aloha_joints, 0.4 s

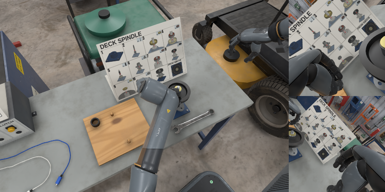R joints 31 107 -20 122 -87 57 -152, 479 -248 285, 1 0 -100, 98 18 1, 44, tips 17 17 123, 26 77 125, 6 77 125, -13 40 67. L joints 42 42 -45 105 38 -71 37, 625 90 127, 0 1 -100, -93 36 0, 3, tips 17 -37 122, 24 -54 123, 6 -60 124, -14 -43 56. Torso joints 729. Base. Camera 280 351 822, 43 -30 -85, -59 -81 -1
[0.736, 0.737, -0.784, 1.839, 0.671, -1.239, 0.652, 0.04, 0.017, -0.037, 0.122, 0.024, -0.054, 0.123, 0.006, -0.060, 0.124, -0.014, -0.043, 0.056, 0.544, 1.859, -0.344, 2.122, -1.518, 0.991, -2.647, 0.45, 0.017, 0.017, 0.123, 0.026, 0.077, 0.125, 0.006, 0.077, 0.125, -0.013, 0.040, 0.067, 0.729, 0.000, 0.000, 0.000]

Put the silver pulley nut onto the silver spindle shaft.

[0.859, 0.618, -0.804, 1.972, 0.571, -1.575, 0.955, 0.00, 0.017, -0.043, 0.120, 0.024, -0.054, 0.123, 0.006, -0.056, 0.123, -0.013, -0.043, 0.056, 0.543, 1.860, -0.344, 2.122, -1.518, 0.990, -2.647, 0.45, 0.017, 0.017, 0.123, 0.026, 0.076, 0.125, 0.006, 0.077, 0.125, -0.013, 0.040, 0.066, 0.728, 0.000, 0.000, 0.000]
